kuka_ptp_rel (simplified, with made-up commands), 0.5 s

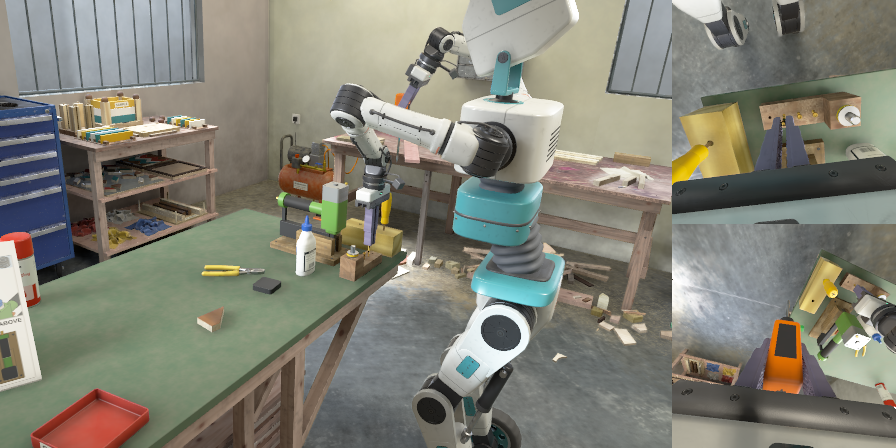R joints 142 52 -106 118 110 -84 54, 428 -195 1166, 42 7 -91, -17 99 0, 42. L joints 106 15 -125 107 -83 56 -97, 384 55 830, 0 0 -100, 5 100 0, 7. Torso joints 357. Base. Camera -213 1430 1429, 43 -83 -35, -88 -48 5

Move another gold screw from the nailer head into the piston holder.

R: GRIP(31.9)
L: PTP_REL {A1 -2.32, A2 -0.74, A3 -1.28, A4 -1.26, A5 -2.12, A6 -1.45, A7 0.62}
L: GRIP(17.4)
